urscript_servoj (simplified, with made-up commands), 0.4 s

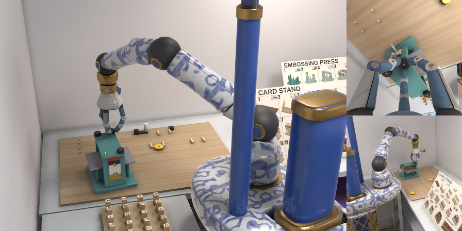R joints -45 52 -34 71 29 66 172, 572 258 164, -1 0 -100, -95 -31 1, 19, tips 0 -17 146, 15 8 147, -16 9 146. Torso joints 577. Base. Camera -883 791 935, 80 -43 -43, -48 -88 -1
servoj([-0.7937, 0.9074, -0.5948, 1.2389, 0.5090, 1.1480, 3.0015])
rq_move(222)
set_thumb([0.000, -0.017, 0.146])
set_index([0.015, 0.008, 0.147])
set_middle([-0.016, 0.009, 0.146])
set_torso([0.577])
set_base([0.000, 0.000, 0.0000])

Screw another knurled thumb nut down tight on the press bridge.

servoj([-0.8367, 0.9313, -0.6798, 1.2354, 0.5784, 1.1725, 3.0199])
rq_move(248)
set_thumb([0.000, -0.005, 0.141])
set_index([-0.003, 0.000, 0.137])
set_middle([0.000, -0.001, 0.137])
set_base([0.000, 0.000, -0.0002])
